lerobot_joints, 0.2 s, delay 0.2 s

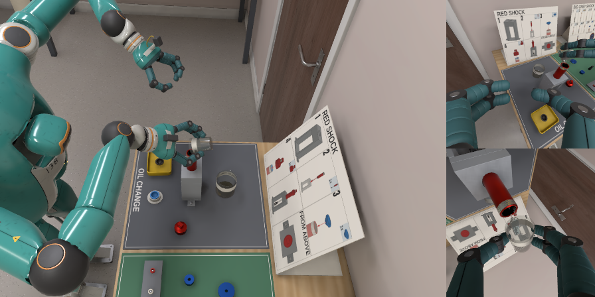R joints 89 50 -72 119 -143 66 -162, 540 -4 238, 77 36 -53, -9 88 46, 33, tips 0 -25 145, 12 25 146, -12 25 146. L joints 68 91 -48 137 -118 50 -36, 466 199 275, 74 -36 -57, -44 -90 0, 30, tips 0 24 129, 12 -23 130, -12 -23 131. Torso joints 487. Base. Camera 543 -592 972, 7 62 -78, 100 -2 7
{"right_j1.pos": 88.9, "right_j2.pos": 50.5, "right_j3.pos": -71.7, "right_j4.pos": 118.8, "right_j5.pos": -143.3, "right_j6.pos": 65.5, "right_j7.pos": -161.6, "right_grip.pos": 26, "right_thumb_x.pos": 0.0, "right_thumb_y.pos": -24.9, "right_thumb_z.pos": 145.0, "right_index_x.pos": 11.5, "right_index_y.pos": 25.5, "right_index_z.pos": 146.5, "right_middle_x.pos": -11.5, "right_middle_y.pos": 24.8, "right_middle_z.pos": 146.3, "left_j1.pos": 67.6, "left_j2.pos": 91.5, "left_j3.pos": -47.6, "left_j4.pos": 137.2, "left_j5.pos": -118.1, "left_j6.pos": 49.8, "left_j7.pos": -36.2, "left_grip.pos": 24, "left_thumb_x.pos": 0.0, "left_thumb_y.pos": 24.3, "left_thumb_z.pos": 129.2, "left_index_x.pos": 11.5, "left_index_y.pos": -23.1, "left_index_z.pos": 130.3, "left_middle_x.pos": -11.5, "left_middle_y.pos": -22.9, "left_middle_z.pos": 131.0, "t1.pos": 486.7, "forward.pos": 0.0, "left.pos": 0.0, "turn_left.pos": 0.0}

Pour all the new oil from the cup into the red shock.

{"right_j1.pos": 89.7, "right_j2.pos": 51.6, "right_j3.pos": -76.8, "right_j4.pos": 122.5, "right_j5.pos": -154.7, "right_j6.pos": 64.7, "right_j7.pos": -156.7, "right_grip.pos": 14, "right_thumb_x.pos": 0.0, "right_thumb_y.pos": -14.9, "right_thumb_z.pos": 142.5, "right_index_x.pos": 11.5, "right_index_y.pos": 15.8, "right_index_z.pos": 143.7, "right_middle_x.pos": -11.5, "right_middle_y.pos": 17.0, "right_middle_z.pos": 144.3, "left_j1.pos": 67.7, "left_j2.pos": 91.6, "left_j3.pos": -47.5, "left_j4.pos": 137.3, "left_j5.pos": -118.1, "left_j6.pos": 49.8, "left_j7.pos": -36.2, "left_grip.pos": 24, "left_thumb_x.pos": 0.0, "left_thumb_y.pos": 24.6, "left_thumb_z.pos": 128.9, "left_index_x.pos": 11.5, "left_index_y.pos": -23.2, "left_index_z.pos": 130.2, "left_middle_x.pos": -11.5, "left_middle_y.pos": -22.9, "left_middle_z.pos": 130.9, "t1.pos": 486.3, "forward.pos": -0.2, "left.pos": 0.1, "turn_left.pos": 0.0}
